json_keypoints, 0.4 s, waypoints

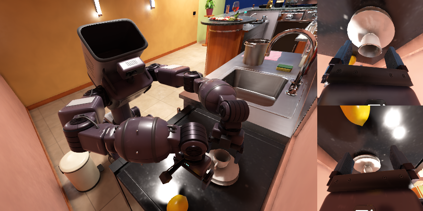R 880 -202 95, -1 6 -100, -100 0 1, 94. L 917 -63 94, 5 -20 -98, 97 25 0, 85. Camera 1024 -445 570, -61 54 -58, 71 70 -9
{"right": {"points": [881.2, -209.0, 215.0, 937.4, -202.0, 94.8, 823.4, -201.9, 95.5]}, "left": {"points": [911.7, -39.5, 211.6, 968.3, -50.0, 94.0, 866.7, -76.6, 94.3]}}

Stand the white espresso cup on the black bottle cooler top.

{"right": {"points": [881.3, -209.2, 214.9, 937.5, -202.1, 94.8, 823.5, -202.0, 95.5]}, "left": {"points": [914.6, -49.2, 186.0, 971.0, -59.9, 68.3, 869.4, -86.4, 68.9]}}
